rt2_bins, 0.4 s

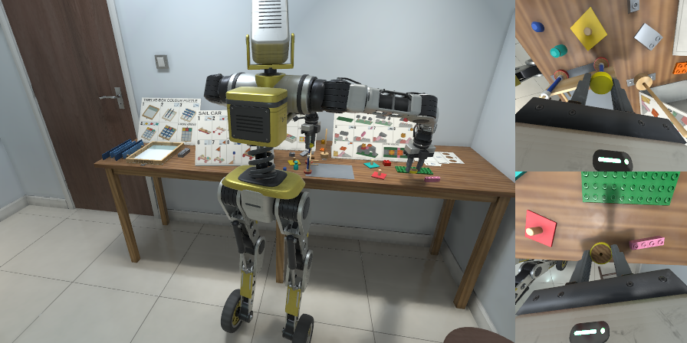R 478 -512 62, 12 6 -99, 48 -88 0, 37. L 488 -26 105, 0 0 -100, 96 -28 0, 37. Base. Camera -889 -400 643, 81 40 -44, 43 -90 -3

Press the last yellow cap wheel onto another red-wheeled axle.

0 128 128 133 125 131 128 255 128 128 128 128 128 128 193 128 128 128
